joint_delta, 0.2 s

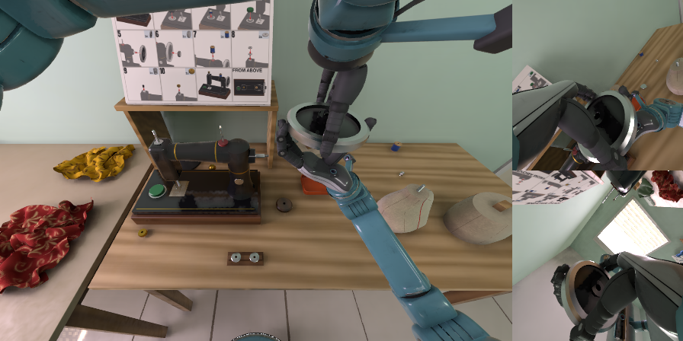R joints 25 21 -21 110 162 -55 84, 440 -108 381, 0 6 100, 0 100 -6, 96, tips 15 -22 118, 21 113 120, 4 111 123. L joints 131 0 -81 95 80 -90 82, 443 -109 383, 5 -1 -100, -96 26 -5, 96, tips 17 23 117, 23 -111 121, 5 -110 124. Torso joints 224. Base. Head 0 46. Camera 185 0 538, 70 0 -72, 0 -100 0

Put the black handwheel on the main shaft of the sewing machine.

R501500500499501498501500t498516505i500477506m500485502 L498503500503500501499500t498489504i498519505m501511501 B500500500
